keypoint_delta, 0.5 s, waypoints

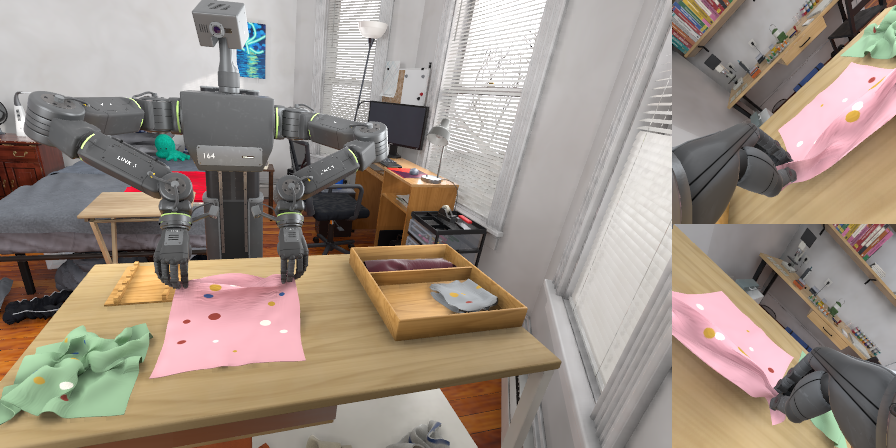R -298 413 629, 0 100 -1, 25 -1 -97, 0, tips 13 31 104, 18 43 106, 3 44 106, -11 38 102, -23 40 92. L -83 413 683, 0 100 0, -25 0 97, 0, tips 14 -35 103, 19 -47 106, 5 -43 104, -11 -39 102, -23 -40 92. Base. Camera 499, 3 37 93, 100 -8 0

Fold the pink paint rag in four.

R500496500500500500500500500t505539475i496475486m501487492r500500500 L500496500500500500500500500t505465476i497525487m499510494r500500500l500500500 B500499500
